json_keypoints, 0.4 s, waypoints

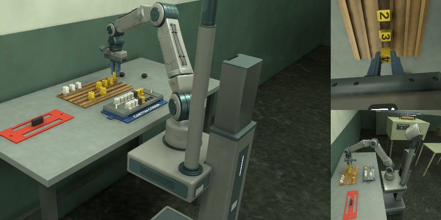R 593 -172 69, 0 0 -100, 100 4 0, 19. Base. Camera -621 1141 723, 51 -75 -43, -81 -59 7
{"arm": {"points": [592.9, -172.0, 188.7, 574.0, -172.9, 68.6, 612.7, -171.5, 68.8]}, "base": [0.0, 0.0, 0.000]}

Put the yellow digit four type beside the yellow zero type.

{"arm": {"points": [537.1, -153.0, 228.3, 527.8, -163.1, 108.2, 547.9, -142.3, 108.3]}, "base": [0.2, 0.0, 0.001]}
